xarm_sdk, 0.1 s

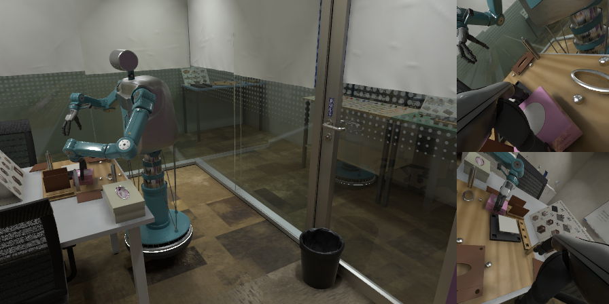R 419 -249 951, 0 0 -100, 71 71 0, 96, tips 15 -17 120, 21 107 124, 4 111 123. L 428 154 801, 0 0 -100, 21 98 0, 95, tips 15 10 123, 21 -103 125, 4 -98 126. Base. Camera 530 2005 1517, -45 -82 -34, -87 49 -2
right.set_servo_cartesian([418.7, -248.7, 950.8, 180.0, -0.1, 135.0])
right.set_gripper_position(850)
right.move_thumb(15.1, -16.7, 120.5)
right.move_index(20.7, 107.2, 123.6)
right.move_middle(4.4, 111.5, 122.5)
left.set_servo_cartesian([428.0, 154.4, 801.2, 180.0, 0.0, 167.7])
left.set_gripper_position(842)
left.move_thumb(15.1, 9.6, 122.9)
left.move_index(20.9, -102.9, 125.0)
left.move_middle(4.0, -98.1, 125.5)
base.move(0.0, 0.0, 0.0)

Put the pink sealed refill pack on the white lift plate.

right.set_servo_cartesian([418.6, -248.7, 951.0, 180.0, -0.1, 135.0])
right.move_thumb(15.1, -16.9, 120.4)
right.move_index(20.9, 110.4, 121.3)
left.set_servo_cartesian([428.0, 154.3, 811.2, 180.1, 0.1, 167.7])
left.set_gripper_position(714)
left.move_thumb(15.9, -25.8, 125.5)
left.move_index(20.2, -79.2, 129.1)
left.move_middle(4.2, -81.6, 124.5)
